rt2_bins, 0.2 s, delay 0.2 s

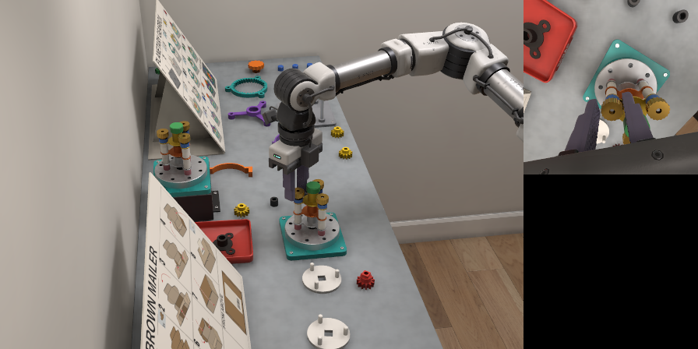R 707 -232 924, 0 0 -100, -74 -67 0, 29. Base. Camera 900 930 1740, -9 -83 -55, -99 12 -3

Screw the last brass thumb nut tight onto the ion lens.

0 129 129 128 128 128 212 189 128 128 128
